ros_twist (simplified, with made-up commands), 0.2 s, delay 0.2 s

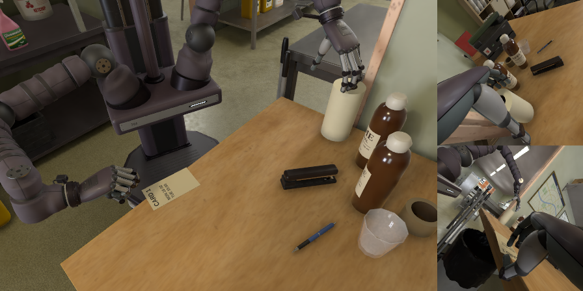R 519 -214 21, 6 70 -72, -2 72 70, 10, tips 15 16 122, 17 48 123, 7 35 79, -9 32 71, -22 32 63. L 547 398 212, 0 0 -100, -100 0 0, 114, tips 15 24 137, 21 -109 141, 4 -109 141, -13 -110 136, -28 -111 118. Camera 1076 -193 648, -66 29 -69, 43 90 -5

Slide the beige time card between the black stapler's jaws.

right_twist: {linear: {x: -0.001, y: 0.000, z: -0.010}, angular: {x: 0.05, y: 0.05, z: 0.01}}
right_gripper: {position: 0.000}
right_thumb: {thumb_x: 0.003, thumb_y: 0.013, thumb_z: 0.005}
right_index: {index_x: -0.004, index_y: 0.008, index_z: 0.016}
right_middle: {middle_x: 0.000, middle_y: -0.001, middle_z: 0.011}
right_ring: {ring_x: 0.003, ring_y: 0.000, ring_z: 0.009}
right_little: {little_x: 0.003, little_y: -0.002, little_z: 0.008}
left_twist: {linear: {x: 0.000, y: 0.000, z: 0.000}, angular: {x: 0.00, y: 0.00, z: 0.00}}
left_gripper: {position: 0.114}
left_thumb: {thumb_x: 0.000, thumb_y: 0.000, thumb_z: 0.000}
left_index: {index_x: 0.000, index_y: 0.000, index_z: 0.000}
left_middle: {middle_x: 0.000, middle_y: 0.000, middle_z: 0.000}
left_ring: {ring_x: 0.000, ring_y: 0.000, ring_z: 0.000}
left_little: {little_x: 0.000, little_y: 0.000, little_z: 0.000}
